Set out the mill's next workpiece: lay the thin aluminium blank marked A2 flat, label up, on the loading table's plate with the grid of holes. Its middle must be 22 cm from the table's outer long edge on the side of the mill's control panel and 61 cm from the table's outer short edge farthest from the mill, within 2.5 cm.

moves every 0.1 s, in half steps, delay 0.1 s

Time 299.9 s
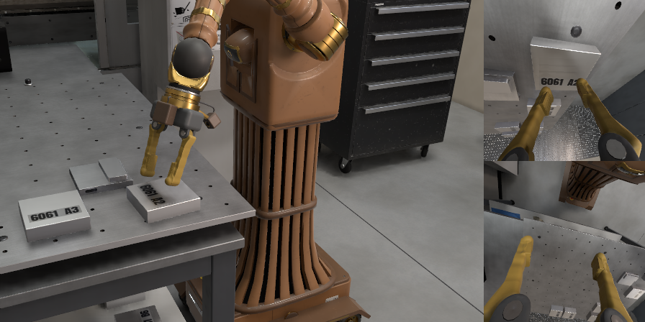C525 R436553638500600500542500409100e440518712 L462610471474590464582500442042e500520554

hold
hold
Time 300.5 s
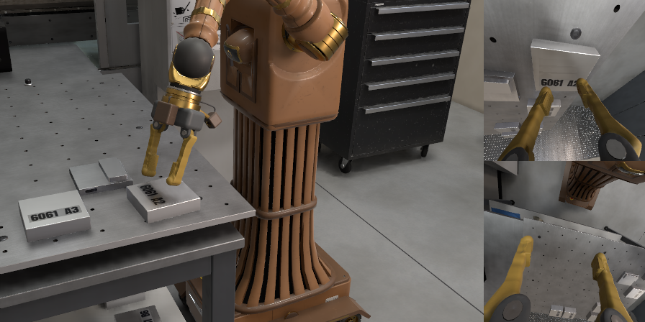C525 R436553638500600500542500409100e440518712 L462610471475590464582500442042e499521555

Le437566520
L504498502e433574522
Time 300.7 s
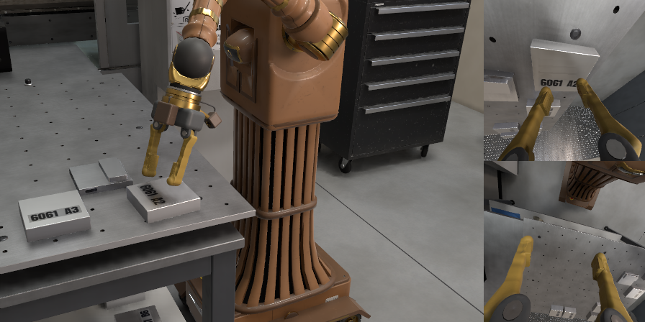C525 R436553638500600500542500409100e440518712 L462610471475590464582500443042e495523557

Le433580522
Le442576518
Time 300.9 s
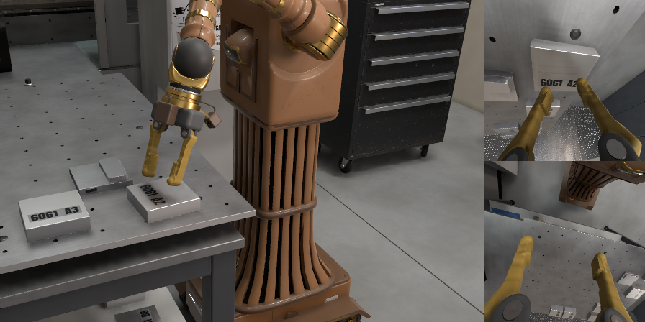C525 R436553638500600500542500409100e440518712 L462610471475590464582500443042e493525559

hold
hold
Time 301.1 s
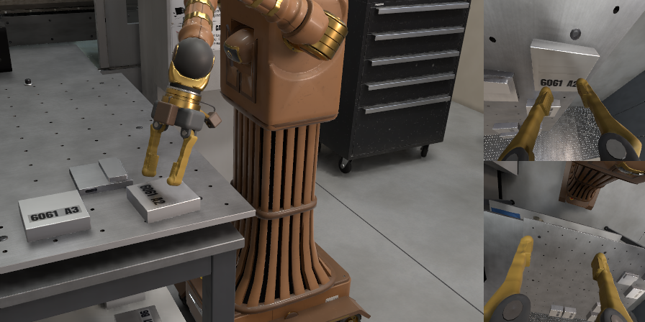C525 R436553638500600500542500409100e440518712 L462610471475590464582500443042e489529561

L504498502
hold
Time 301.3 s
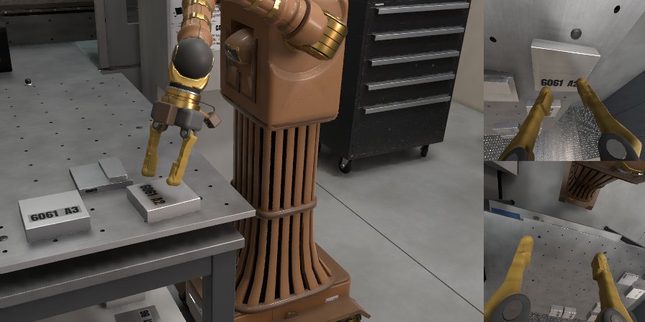C525 R436553638500600500542500409100e440518712 L462610471475590464582500443042e487531563

hold
L504500502
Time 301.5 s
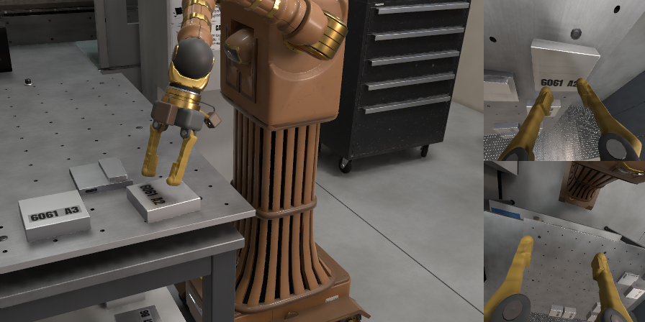C525 R436553638500600500542500409100e440518712 L462610471475590464582500443042e487531563

L504510502
L502520501
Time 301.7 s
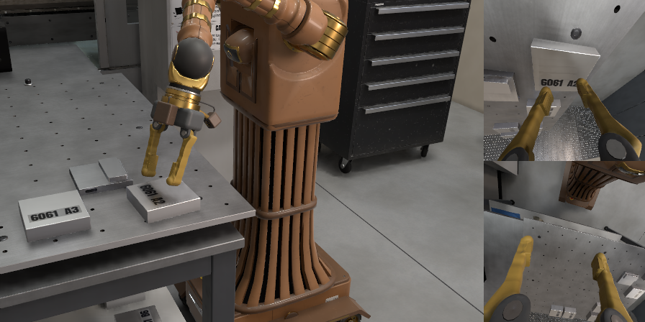C525 R436553638500600500542500409100e440518712 L462610471475590464582500443042e487531562

L502526501
L502526501
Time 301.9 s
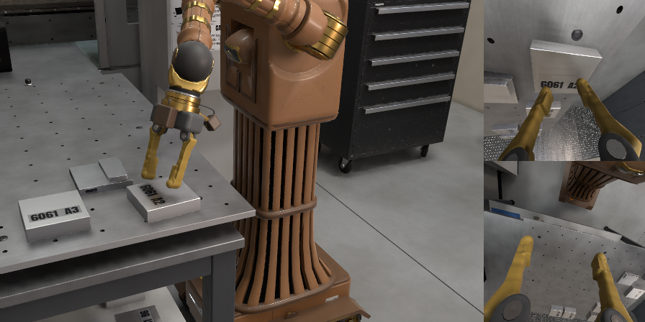C525 R436553638500600500542500409100e440518712 L462612471475590464582500443042e487532562

L504524502
L504520502
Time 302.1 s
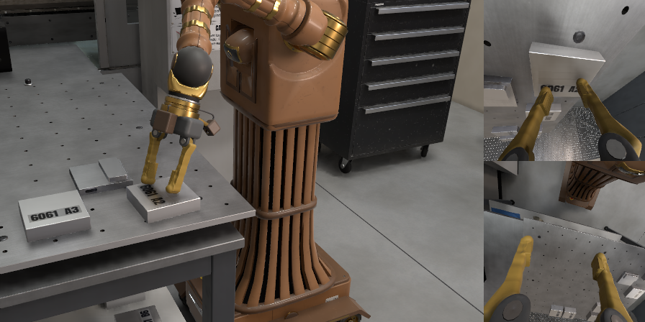C525 R436553638500600500542500409100e440518712 L461614471475590464582500443042e487533561

L504518502
L505520503
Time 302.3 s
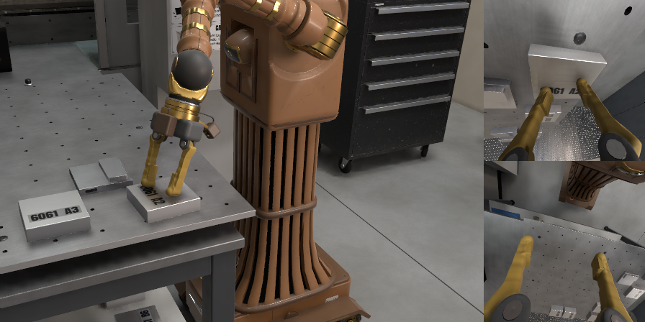C525 R436553639500600500542500409100e440518712 L461615471475590464582500443042e487533561

L510520508
L516520513
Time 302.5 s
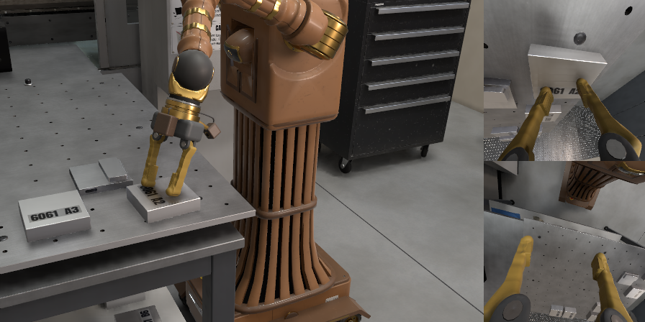C525 R436553639500600500542500409100e440518712 L461615471474589463582500443042e487533561

L528518524
L541518538
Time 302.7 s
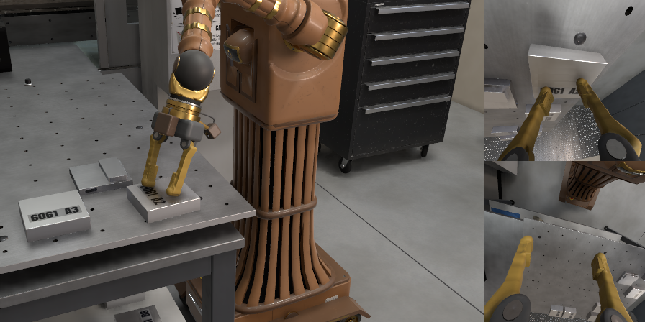C525 R436553639500600500542500409100e440518712 L462615472474589463582500443042e487532562

L548518549
L550518558
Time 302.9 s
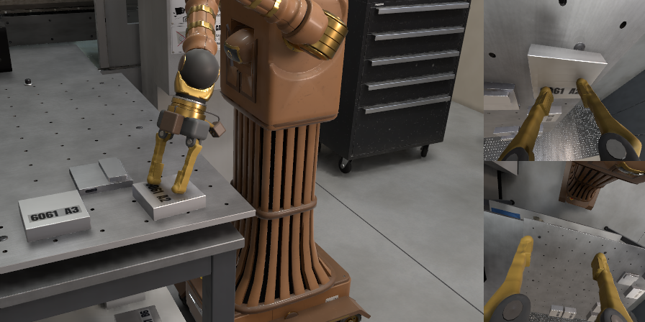C525 R436553639500600500542500409100e440518712 L465615475474589463582500443042e488529563

L548518566
L544518574
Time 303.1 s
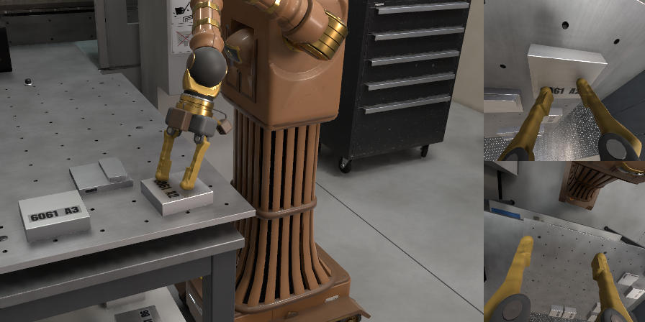C525 R436553639500600500542500409100e440518712 L468615478474589462582500443042e489527565

L532518584
L518518592
